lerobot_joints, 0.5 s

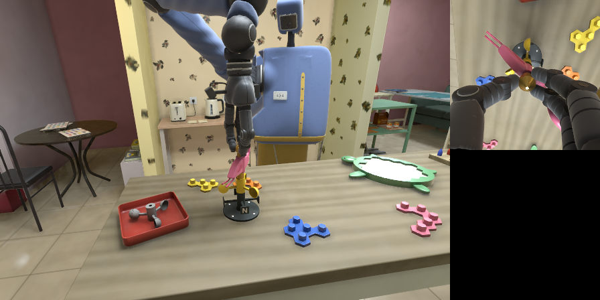R joints 132 31 -126 102 -71 31 -48, 776 -202 202, 1 0 -100, -92 -38 -1, 16, tips 0 -19 177, 15 19 178, -15 19 178. Torso joints 787. Camera 1355 -153 403, -93 -14 -34, -14 99 -4
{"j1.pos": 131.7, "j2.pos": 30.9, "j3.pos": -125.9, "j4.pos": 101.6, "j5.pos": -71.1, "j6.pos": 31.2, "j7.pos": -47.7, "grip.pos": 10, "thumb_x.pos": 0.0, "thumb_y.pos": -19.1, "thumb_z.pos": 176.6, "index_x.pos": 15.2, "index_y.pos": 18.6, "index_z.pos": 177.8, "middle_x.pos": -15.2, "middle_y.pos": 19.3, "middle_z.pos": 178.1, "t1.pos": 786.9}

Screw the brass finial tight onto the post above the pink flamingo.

{"j1.pos": 128.0, "j2.pos": 32.7, "j3.pos": -119.9, "j4.pos": 101.0, "j5.pos": -76.8, "j6.pos": 28.4, "j7.pos": 7.1, "grip.pos": 0, "thumb_x.pos": 0.0, "thumb_y.pos": -3.5, "thumb_z.pos": 170.5, "index_x.pos": 15.2, "index_y.pos": 8.6, "index_z.pos": 174.7, "middle_x.pos": -15.2, "middle_y.pos": 8.0, "middle_z.pos": 174.2, "t1.pos": 787.5}
